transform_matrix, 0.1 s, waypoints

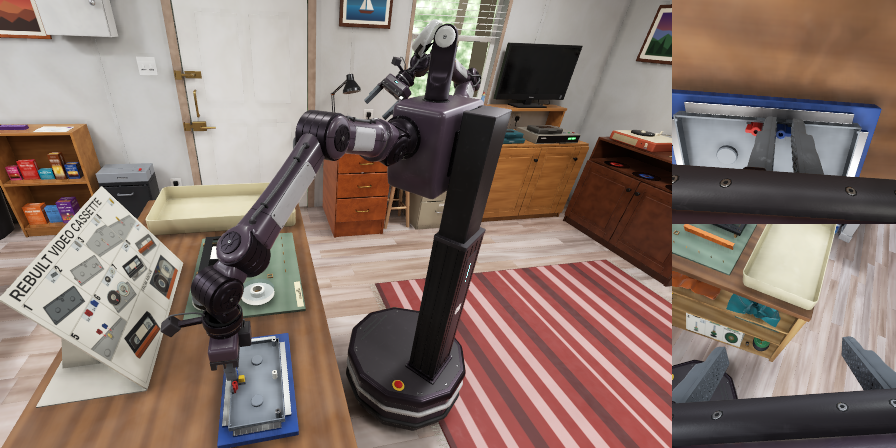R 324 -47 388, 40 59 -71, 92 -28 29, 110. L 12 825 42, 0 0 -100, 79 -61 1, 14. Base. Camera -420 1036 642, 56 -66 -50, -75 -66 4
right matrix: 0.027 0.917 0.399 0.324 0.761 -0.277 0.586 -0.047 0.648 0.288 -0.705 0.388; gripper: 0.110
left matrix: 0.607 0.795 0.003 0.012 0.795 -0.607 -0.005 0.825 -0.002 0.005 -1.000 0.042; gripper: 0.014
base: 0.000 0.000 0.000

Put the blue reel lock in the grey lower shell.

right matrix: 0.023 0.918 0.397 0.324 0.757 -0.275 0.593 -0.047 0.653 0.287 -0.701 0.385
left matrix: 0.598 0.801 0.000 0.012 0.801 -0.598 0.007 0.825 0.006 -0.004 -1.000 0.041; gripper: 0.020
base: 0.000 -0.001 -0.001
